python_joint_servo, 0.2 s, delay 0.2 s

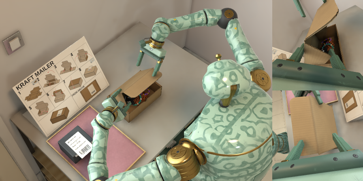R joints 126 32 -109 92 -69 72 -61, 535 -59 214, -4 50 -86, 100 1 -4, 88. L joints 70 56 -69 108 -66 34 72, 536 97 137, 28 -91 -32, -76 0 -65, 69. Torso joints 237. Base. Camera -130 735 1463, 40 -43 -81, -74 -68 0
right.servo_j([2.198, 0.557, -1.910, 1.598, -1.198, 1.253, -1.073])
right.gripper.move(0.088)
left.servo_j([1.222, 0.977, -1.208, 1.889, -1.148, 0.594, 1.254])
left.gripper.move(0.069)
torso.move(0.237)
base.move(0.000, 0.000, 0.000)

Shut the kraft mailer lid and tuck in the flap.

right.servo_j([2.100, 0.520, -1.923, 1.508, -1.169, 1.296, -1.137])
left.servo_j([1.230, 0.976, -1.212, 1.885, -1.148, 0.605, 1.268])
left.gripper.move(0.056)
